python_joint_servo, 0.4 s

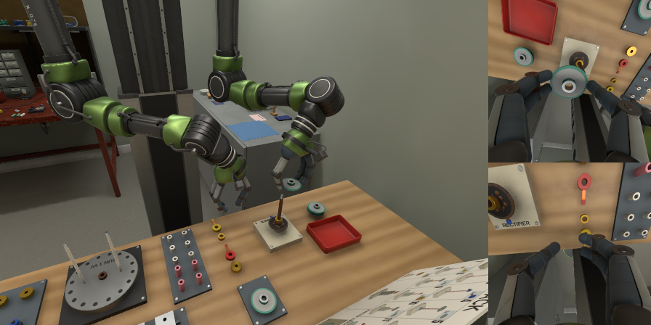R joints -48 -2 91 30 -60 129, 324 120 108, 0 0 -100, 0 -100 0, 28, tips 0 -23 146, 12 22 146, -12 23 147. L joints 22 -9 111 41 -108 87, 389 271 185, 0 0 -100, 14 -99 0, 51, tips 0 34 146, 12 -33 146, -12 -34 147. Torso joints 830. Base. Camera 821 -75 561, -78 37 -51, 41 91 3
right.servo_j([-0.836, -0.042, 1.591, 0.522, -1.055, 2.256])
right.gripper.move(0.028)
right.move_thumb(0.000, -0.023, 0.146)
right.move_index(0.012, 0.022, 0.146)
right.move_middle(-0.012, 0.023, 0.147)
left.servo_j([0.385, -0.159, 1.935, 0.718, -1.883, 1.511])
left.gripper.move(0.051)
left.move_thumb(0.000, 0.034, 0.146)
left.move_index(0.012, -0.033, 0.146)
left.move_middle(-0.012, -0.034, 0.147)
torso.move(0.830)
base.move(0.000, 0.000, 0.000)

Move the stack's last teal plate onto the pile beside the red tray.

right.servo_j([-0.880, 0.178, 1.547, 0.459, -1.192, 2.393])
right.gripper.move(0.029)
right.move_index(0.012, 0.023, 0.146)
left.servo_j([0.664, -0.101, 1.723, 0.667, -1.849, 1.302])
left.gripper.move(0.036)
left.move_thumb(0.000, 0.029, 0.145)
left.move_index(0.012, -0.030, 0.146)
left.move_middle(-0.012, -0.030, 0.146)
